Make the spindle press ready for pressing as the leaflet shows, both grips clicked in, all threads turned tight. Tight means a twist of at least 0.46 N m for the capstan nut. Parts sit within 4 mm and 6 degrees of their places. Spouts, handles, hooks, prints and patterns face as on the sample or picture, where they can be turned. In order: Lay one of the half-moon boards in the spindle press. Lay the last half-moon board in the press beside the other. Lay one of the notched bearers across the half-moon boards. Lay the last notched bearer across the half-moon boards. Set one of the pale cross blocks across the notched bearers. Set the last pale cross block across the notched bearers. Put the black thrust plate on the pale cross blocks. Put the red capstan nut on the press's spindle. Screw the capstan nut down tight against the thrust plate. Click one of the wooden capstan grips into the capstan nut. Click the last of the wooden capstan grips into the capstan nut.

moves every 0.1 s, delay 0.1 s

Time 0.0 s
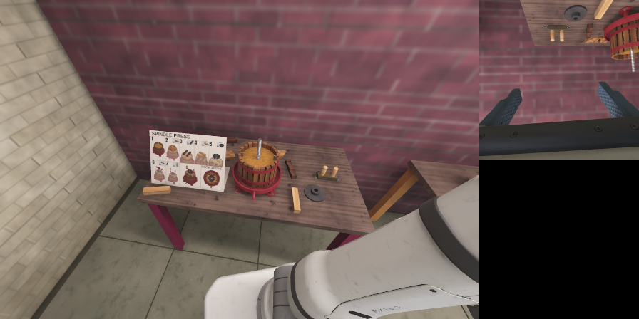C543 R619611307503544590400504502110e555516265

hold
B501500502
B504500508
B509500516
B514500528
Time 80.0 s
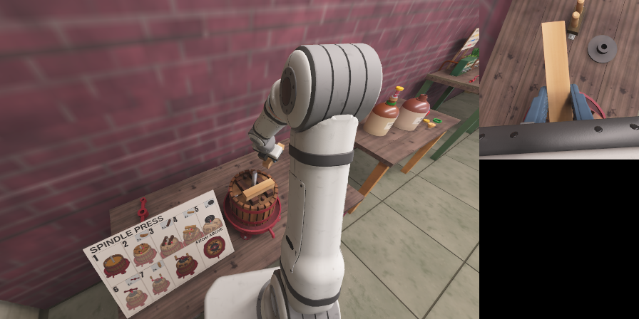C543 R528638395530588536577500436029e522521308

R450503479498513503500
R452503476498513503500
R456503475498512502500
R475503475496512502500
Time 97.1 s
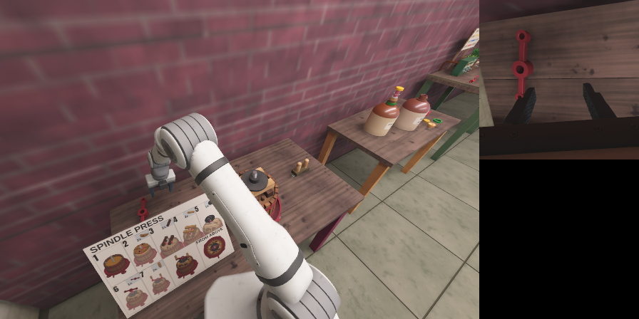C543 R401679376481598499585517550067e468561327

R455527486496507491500
R458528485498508490500
R465525485500508490500
R472521486501508491500
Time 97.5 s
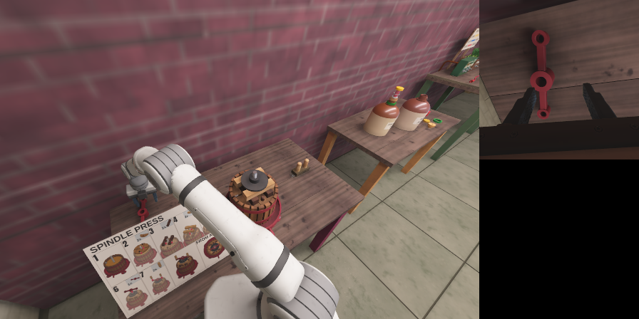C543 R386689370494600497591506540067e453582324

R482515490502506494500
R490510493502504497500
R495503497501502499500
hold
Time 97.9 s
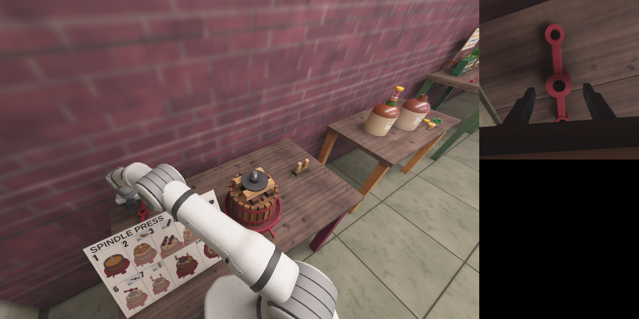C543 R380694367501600500594499534067e448591321

hold
hold
R501504500
R501510500
R501517500
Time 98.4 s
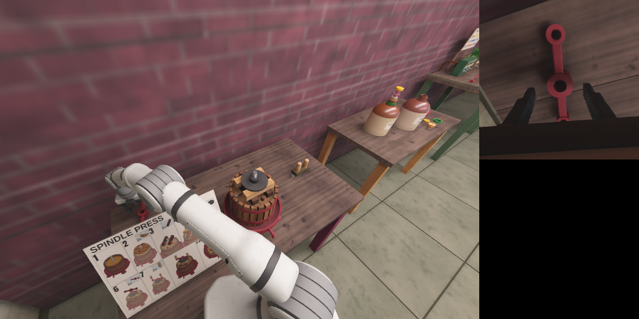C543 R381695367501600500594499534067e448592322

R501520500
R501519500499500499500
R500513500
R500507500500500500500
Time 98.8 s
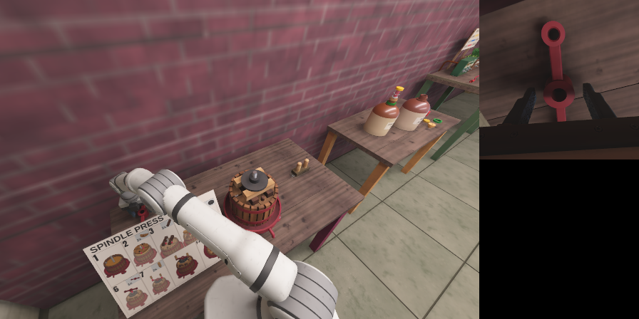C543 R381704367502600499594499534067e447599322

hold
hold
R500500500500500500460
R500500500500500500460
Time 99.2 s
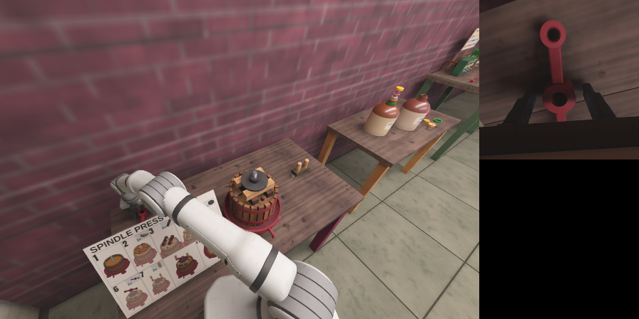C543 R381704367501600499594499534067e447599322

R500499500500500500460
R500499500500500500460
R500500500500500500460
R500500500500500500490
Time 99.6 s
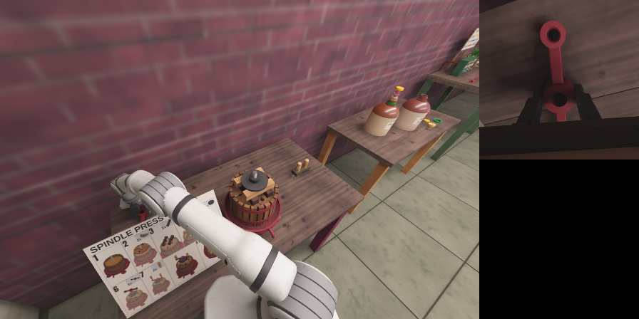C543 R381704367501600499594499534043e447599322

R500500500500500500490
R500500500500500500490
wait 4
R500493499
R501485500
R504470500
R510458500500499500500
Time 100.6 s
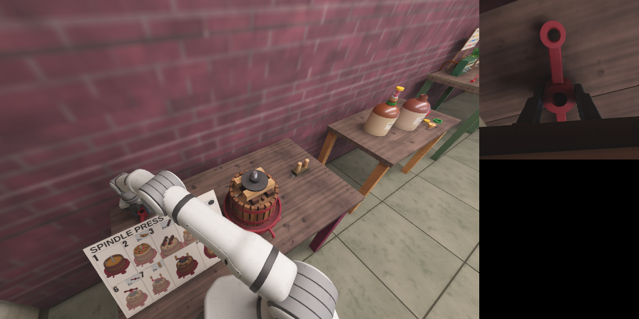C543 R382699367502600499594499534042e449594322

R518451501500498500500
R525450501500498500500
R529450501500498500500
R530450501500498500500
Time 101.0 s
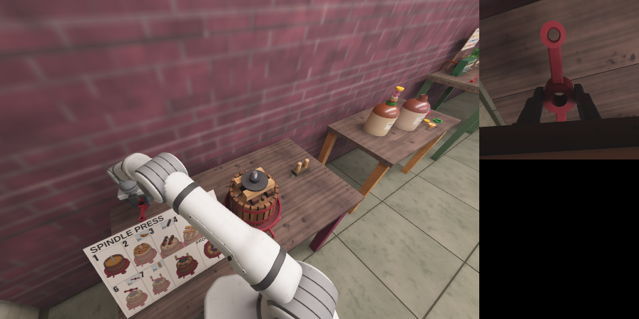C543 R389681367501600499593499536042e456572321

R530451501500498500500
R529451501500497500500
R529450500500497499500
R529450501500498499500
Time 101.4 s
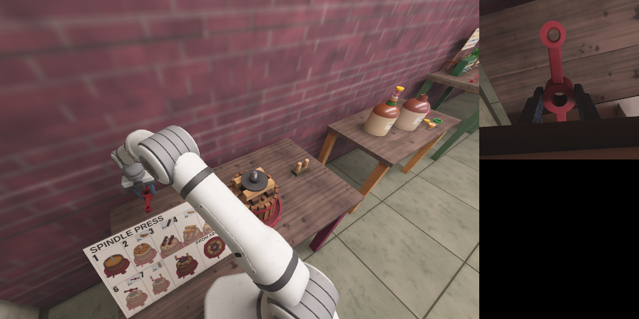C543 R403659368501600499592499540042e467554318

R530451501500498500500
R532452501500498500500
R535455501500497500500
R539459501500497500500
